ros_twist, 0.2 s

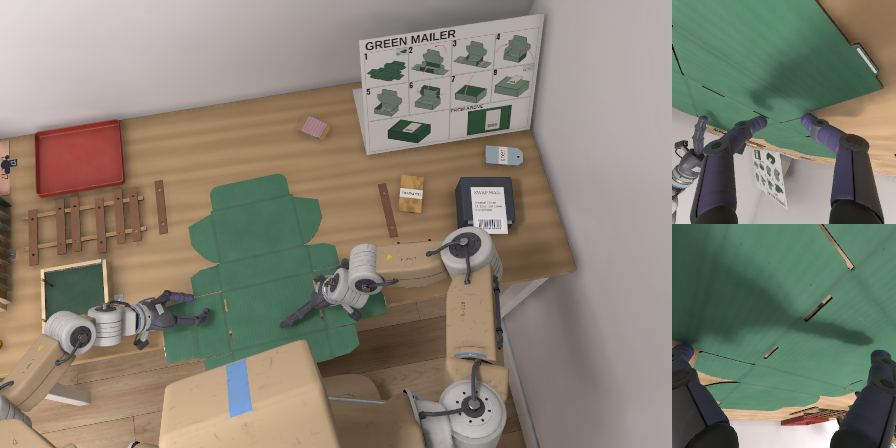R 373 -95 4, 25 30 -92, -60 79 9, 126, tips 0 -101 126, 0 102 129. L 388 169 24, 23 -63 -74, 74 61 -29, 39, tips 0 28 146, 0 -28 146. Base. Camera 9 -77 1438, 34 -7 -94, -18 -98 0

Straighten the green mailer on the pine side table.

right_twist: {linear: {x: 0.000, y: 0.000, z: 0.000}, angular: {x: 0.00, y: 0.00, z: 0.00}}
right_gripper: {position: 0.126}
right_thumb: {thumb_x: 0.000, thumb_y: 0.000, thumb_z: 0.000}
right_index: {index_x: 0.000, index_y: 0.000, index_z: 0.000}
left_twist: {linear: {x: 0.000, y: 0.000, z: 0.000}, angular: {x: 0.00, y: 0.00, z: 0.00}}
left_gripper: {position: 0.040}
left_thumb: {thumb_x: 0.000, thumb_y: 0.000, thumb_z: 0.000}
left_index: {index_x: 0.000, index_y: 0.000, index_z: 0.000}
cmd_vel: {linear: {x: 0.000, y: 0.000}, angular: {z: 0.00}}
